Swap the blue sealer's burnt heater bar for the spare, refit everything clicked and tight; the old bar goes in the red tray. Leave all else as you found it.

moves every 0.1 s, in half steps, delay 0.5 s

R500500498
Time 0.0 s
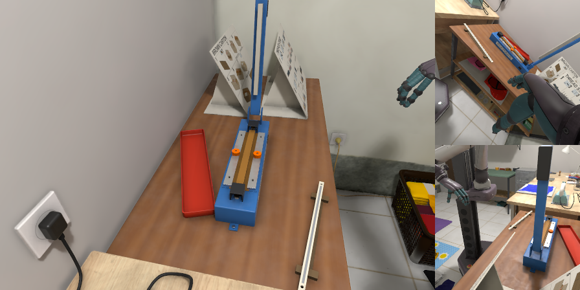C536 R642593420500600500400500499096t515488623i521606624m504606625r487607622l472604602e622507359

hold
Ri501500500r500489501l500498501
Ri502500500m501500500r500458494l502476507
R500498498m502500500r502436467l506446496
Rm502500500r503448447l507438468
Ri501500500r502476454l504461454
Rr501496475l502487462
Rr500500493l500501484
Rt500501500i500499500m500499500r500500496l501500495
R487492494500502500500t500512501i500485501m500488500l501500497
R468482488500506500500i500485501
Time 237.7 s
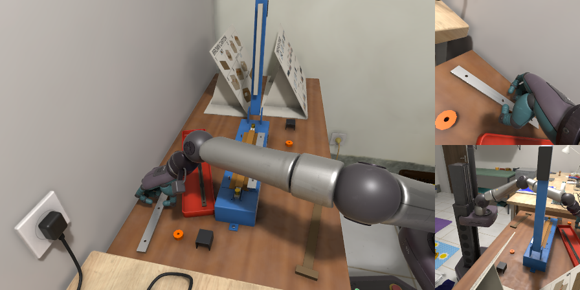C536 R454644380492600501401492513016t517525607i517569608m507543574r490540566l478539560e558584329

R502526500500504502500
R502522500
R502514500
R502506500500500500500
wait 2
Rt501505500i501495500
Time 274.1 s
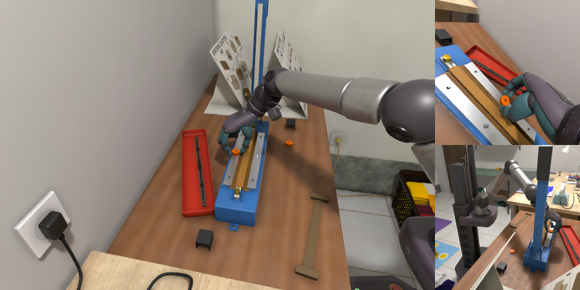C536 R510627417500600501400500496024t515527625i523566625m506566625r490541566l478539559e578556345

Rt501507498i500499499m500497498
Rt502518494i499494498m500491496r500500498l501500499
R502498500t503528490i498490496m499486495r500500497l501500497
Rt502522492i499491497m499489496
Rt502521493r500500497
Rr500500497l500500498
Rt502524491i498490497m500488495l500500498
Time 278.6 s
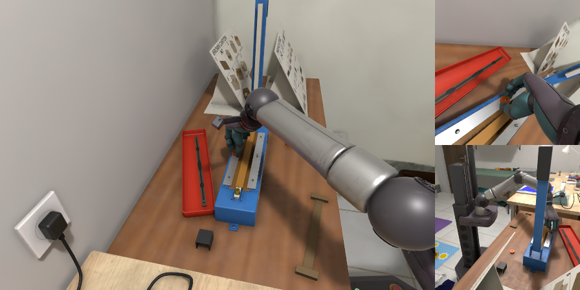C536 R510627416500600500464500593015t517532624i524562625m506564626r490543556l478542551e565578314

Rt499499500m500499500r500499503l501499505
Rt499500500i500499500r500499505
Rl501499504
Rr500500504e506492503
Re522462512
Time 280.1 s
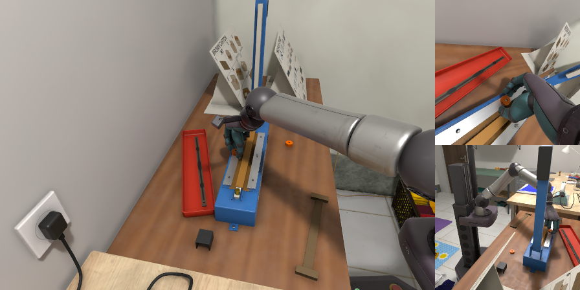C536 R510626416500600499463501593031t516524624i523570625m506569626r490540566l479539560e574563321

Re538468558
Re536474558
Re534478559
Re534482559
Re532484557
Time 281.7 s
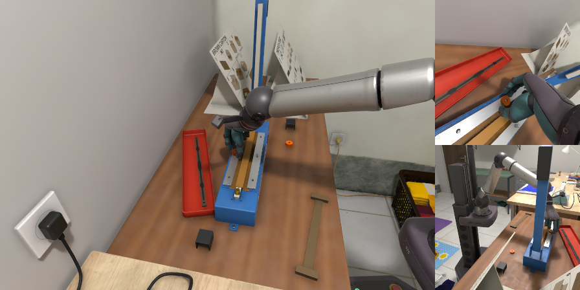C536 R509626416500600500463500593031t516524624i523570625m506569626r490540566l479539560e594545349

R599498549502452502500
R598506551502452502500
R596512552502452500500
R596516552502452500500
R593522556502452500500
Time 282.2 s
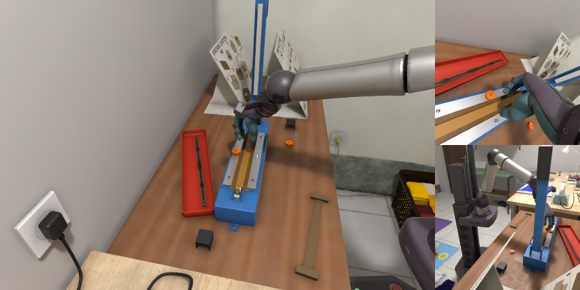C536 R520619421499600500446499584031t516524624i523570625m506569626r490540566l479539560e605540351

R591528558502452502500
R585538558502452502500
R579544559502452502500
R566552559502454502500e529526585
R555558555502460502500
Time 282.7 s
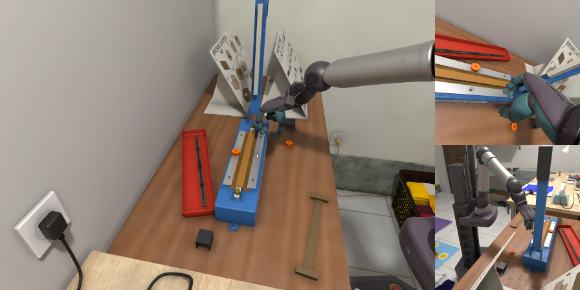C536 R540621432499600501421498561031t516524624i523570625m506569626r490540566l479539560e620536357

R537558543502472502500
R523554531
R509536516
hold
hold
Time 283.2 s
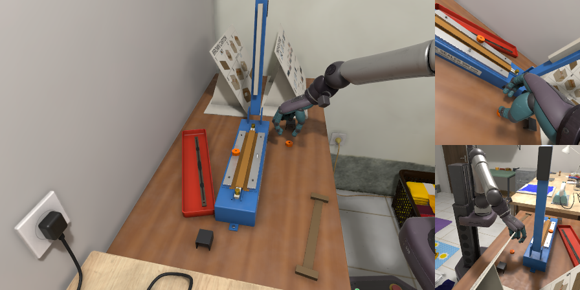C536 R556630444497600501405497532031t516524624i523570625m506569626r490540566l479539560e627539370

R502500500
hold
hold
hold
hold
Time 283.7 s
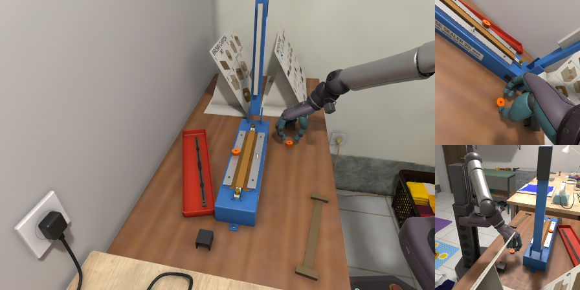C536 R559638449496600501403496523031t516524624i523570625m506569626r490540566l479539560e629543381

hold
hold
hold
R501498496
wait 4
R498510498
R499520496
R499528496
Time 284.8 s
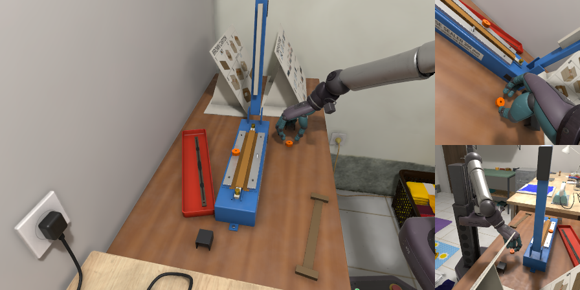C536 R560639449496600501403496523031t516524624i523570625m506569626r490540566l479539560e629543381

R500528498
R502520500
R502514498
hold
hold
hold
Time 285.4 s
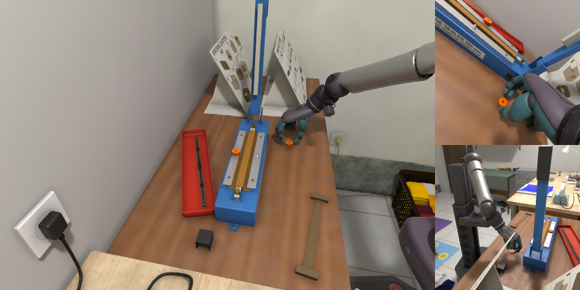C536 R559641449497600501403496523031t516524624i523570625m506569626r490540566l479539560e629544382

hold
Rt499505500i500496501m500494500
hold
Rt500505500i500496500m500494500
Rt500505500i500493500m500494500
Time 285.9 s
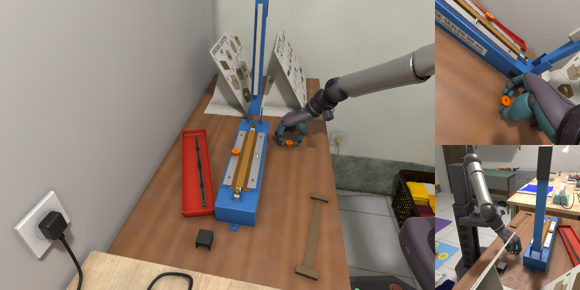C536 R559644449496600501403496523031t516524624i523570625m506569626r490540566l479539560e629545384

Rt500505500m500494500
Rt500499500i500494500m500499499
R500500500t500504499i500498499m500497498
Rt501510497i500497498m500495497r500500498l500500499
Rt501515496i499496498m500494498r500500497l501500497
Rt501512497i499496499
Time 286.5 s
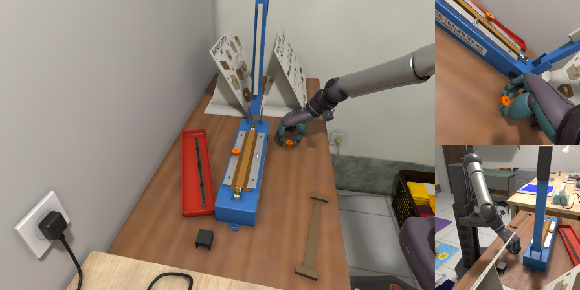C536 R559644449496600501403496523019t515529625i523563626m506563626r490540566l479539560e629545384

Rr500500497
Rr500500497l501500498
Rl500500498
Ri499495498r500500497l500500498
Rl500500498
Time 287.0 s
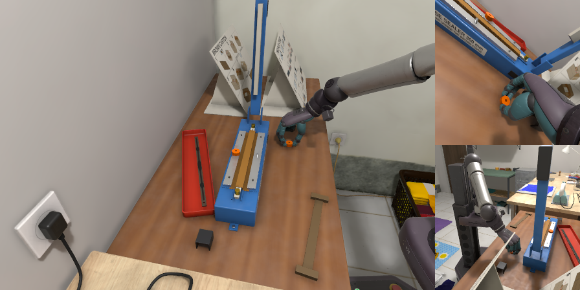C536 R559644449496600501403496523017t515530624i524562625m506562626r490540564l479539558e629545384

Rr500501497l500501498
R501494496
R499476492r500501498l500501498
R497452485
R484424467
R469406446r499501499l500501499
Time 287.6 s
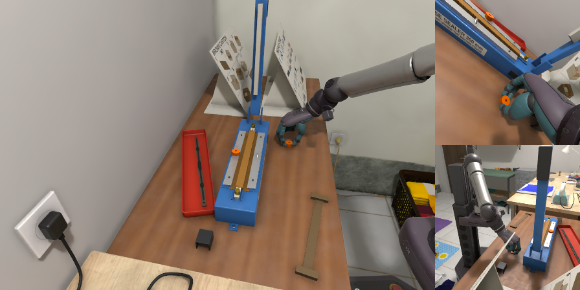C536 R559644449496600501403496523017t515530624i524562625m506562626r490540560l479539554e629545384

R451404424
R437412413
R423426409r500502499
R412440406
R405458407
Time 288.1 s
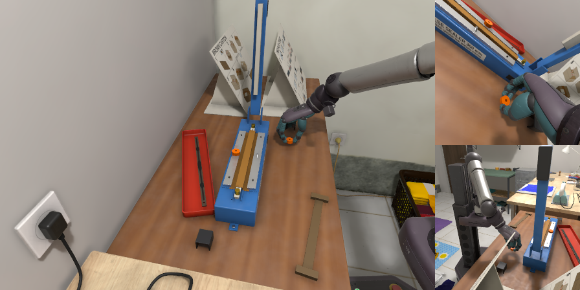C536 R558638447496600501403496523017t515530624i524562625m506562626r490541557l478541552e629543380

R405474411
R413492421
R425508433
R448524454
R470530474
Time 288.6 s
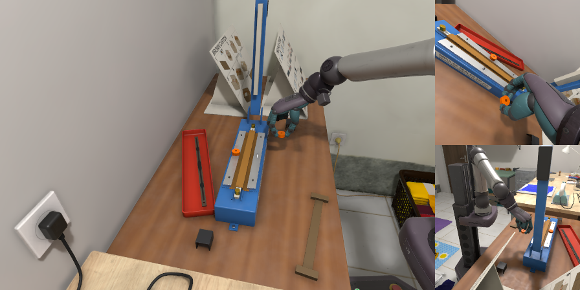C536 R545621430497600501403497523017t515530624i524562625m506562626r490543556l478542551e627537364

R488524488
R497514495
hold
hold
hold
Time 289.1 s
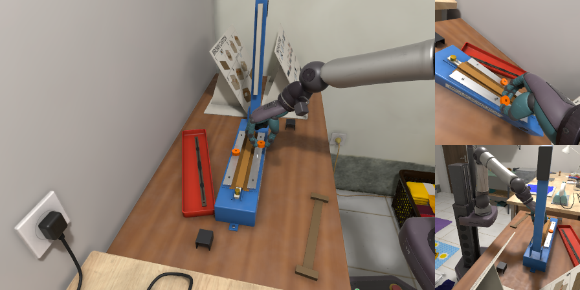C536 R528620414497600501403497523017t515530624i524562625m506562626r490543556l478542551e623537361

hold
hold
R504498501
hold
hold
hold
